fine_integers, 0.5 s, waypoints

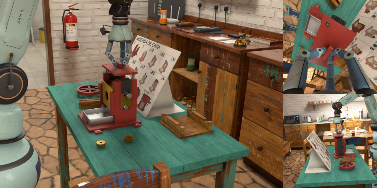R 389 149 228, 1 0 -100, 100 -1 1, 5, tips 0 -19 145, 6 5 144, -3 5 145. Base. Camera -23 -994 540, 38 86 -34, 92 -39 2
38862,14930,22827,22251,22043,93,523,0,-1856,14515,613,464,14416,-307,468,14495,0,0,0

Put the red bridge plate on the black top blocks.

38862,14930,21227,22257,22048,93,4448,0,1704,12027,-3090,-1825,10089,3319,-1935,9873,-23,39,0
